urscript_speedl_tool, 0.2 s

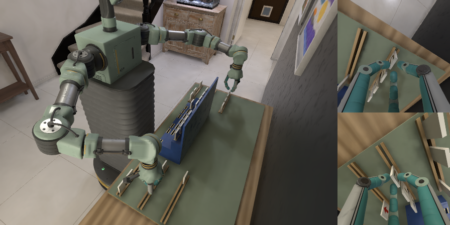R -35 736 378, 4 100 -2, -3 2 100, 20, tips 0 -17 146, 16 9 147, -16 9 147. L 450 716 1052, 4 100 -3, 86 -2 52, 20, tips 0 18 147, 16 -9 147, -15 -9 146. Base. Camera 804, 3 67 74, 100 -4 0

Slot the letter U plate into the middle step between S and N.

speedl(in_tool([0.000, 0.000, 0.002, 0.00, 0.00, 0.00]), a=5) # right
rq_move(220) # right
set_thumb([0.000, 0.000, 0.000]) # right
set_index([0.000, 0.000, 0.000]) # right
set_middle([0.000, 0.000, 0.000]) # right
speedl(in_tool([0.000, 0.000, 0.000, 0.00, 0.00, 0.00]), a=5) # left
rq_move(219) # left
set_thumb([0.000, 0.000, 0.000]) # left
set_index([0.000, 0.000, 0.000]) # left
set_middle([0.000, 0.000, 0.000]) # left
set_base([0.000, 0.000, 0.00])
